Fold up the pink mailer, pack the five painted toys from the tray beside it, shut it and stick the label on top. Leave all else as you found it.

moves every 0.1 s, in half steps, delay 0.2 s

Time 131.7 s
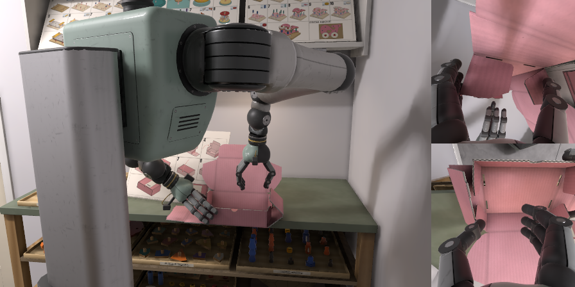C514 R523610532498599512400497509062t500460645i523539646m500539647r477539647e564515465 L489626530576564507491500600126t500578643i523424645m500423645r477421644e376534547

R494584510e464546518 Lr500502501
R499568506501500498500e472532512
R499546502
R498532499 Lr500502501
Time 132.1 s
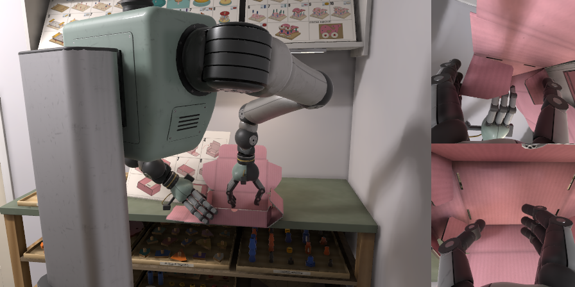C514 R520627535499599512400498509062t500460645i523539646m500539647r477539647e556525469 L490626530576565507491500600126t500579643i523424645m500423645r477422645e376534547

R501522498
R504520498
Lr500502500
Ri500502503
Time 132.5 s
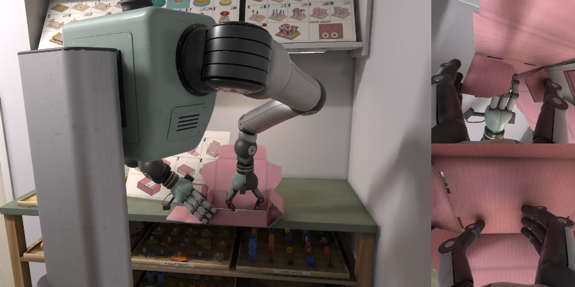C514 R520631535499599512400498509062t500459645i523538645m500539647r477539647e555527470 L489626530576564507491500600126t500579643i523424645m500423645r477423645e376534547

hold
Rt500500501 L498496499t500498502i500502501r500499500
L482478494t500494502i500505501m500503502r500498499
L467460490501500503500t500491502i500509501m500507502
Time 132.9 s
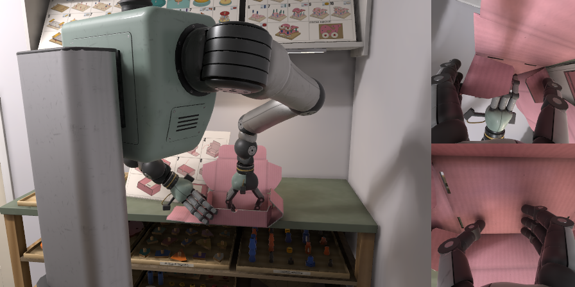C514 R520631535498599511400497509062t500459644i523538645m500539647r477539647e554527470 L489626530576564507491500600126t500579643i523424645m500423645r477423644e376534547

Rt500499501i500503503 L469452482500506516500t500488501i500510501m500510502
L483450474498514531500t500493500i500510500m500503501
L497452468497518542500t500494500i500510500m500498500r500499500e540452535
R505520496 L507456467498518547500t500493500i500511500e591448559
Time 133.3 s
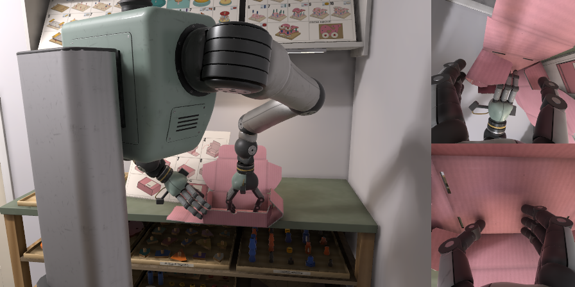C514 R520631535498599511400497508062t500459645i523537646m500539647r477539647e554527470 L483618527571570505494499600120t500568646i523434647m500431647r477421644e370526547

Ri500505503 L517466466500520553500t500493500i500511500r500499500e646454570
L528478463500520556500t500493499i500511500e694460563
Ri500505503 L545492461501518554500t500495499i500511500e718472542
L559502458502518549500t500496500i500512500e721482509
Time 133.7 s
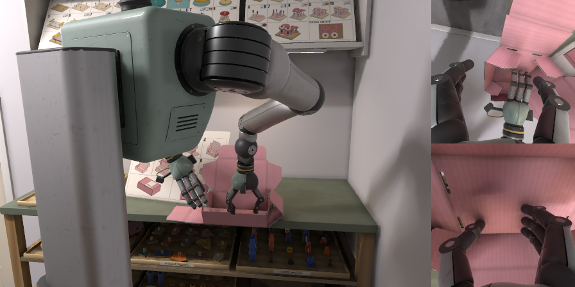C514 R520631535498599511400497508062t500459645i523538646m500539647r477539647e555527470 L484610520543590496509500600116t500561646i523447647m500427647r477420644e398516560

Ri500505503 L548502465501512538500t500496500i500512500
Ri500506503 L522500482t500496500i500512500
L503500495500502504500t500496500i500511500
L495500501t500496500i500505500
